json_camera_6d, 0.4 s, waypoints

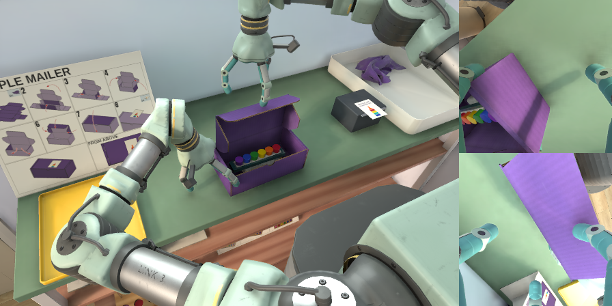R 56 -161 751, 2 72 69, -57 58 -59, 100, tips 0 -58 146, 50 29 147, -51 29 146. L -44 53 798, 33 52 78, -84 54 0, 132, tips 0 74 147, 64 -37 146, -64 -37 147. Base. Camera 665, 0 -69 -73
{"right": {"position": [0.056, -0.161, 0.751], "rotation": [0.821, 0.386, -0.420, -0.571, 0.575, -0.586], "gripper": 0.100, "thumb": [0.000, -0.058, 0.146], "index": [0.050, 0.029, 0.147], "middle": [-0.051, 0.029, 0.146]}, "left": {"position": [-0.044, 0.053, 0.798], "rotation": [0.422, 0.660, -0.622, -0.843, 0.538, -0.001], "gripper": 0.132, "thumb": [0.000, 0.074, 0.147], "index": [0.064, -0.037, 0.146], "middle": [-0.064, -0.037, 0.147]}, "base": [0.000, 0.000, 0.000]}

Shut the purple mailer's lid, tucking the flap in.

{"right": {"position": [0.064, -0.130, 0.761], "rotation": [0.829, 0.375, -0.415, -0.559, 0.582, -0.591], "gripper": 0.075, "thumb": [0.000, -0.046, 0.146], "index": [0.035, 0.020, 0.146], "middle": [-0.035, 0.021, 0.145]}, "left": {"position": [-0.044, 0.053, 0.798], "rotation": [0.423, 0.659, -0.622, -0.841, 0.542, 0.002], "gripper": 0.117, "thumb": [0.000, 0.074, 0.147], "index": [0.028, -0.032, 0.147], "middle": [-0.023, -0.031, 0.148]}, "base": [0.000, 0.000, 0.000]}
